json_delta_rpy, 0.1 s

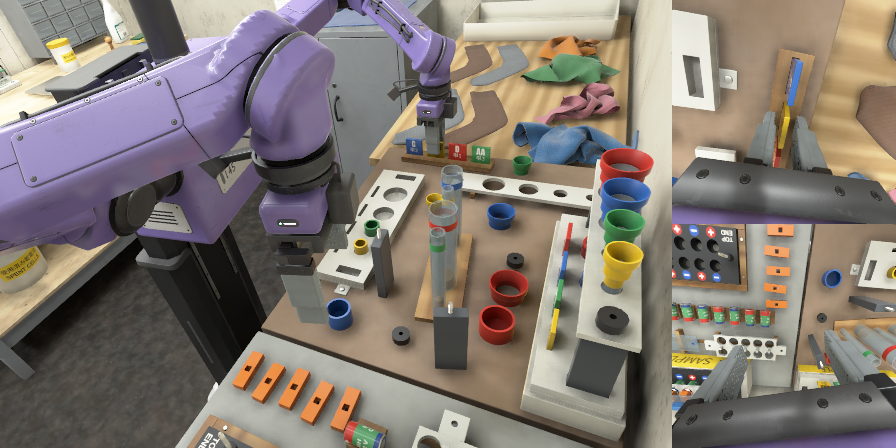R 412 -314 257, 0 0 -100, -13 99 0, 94. L 425 303 45, 0 1 -100, 17 99 1, 24. Base. Camera 579 -599 583, -35 70 -63, 93 32 -16

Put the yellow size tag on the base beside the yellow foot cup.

{"left": {"position": {"x": 0.3, "y": 0.3, "z": 0.2}, "grip": 0.00}}
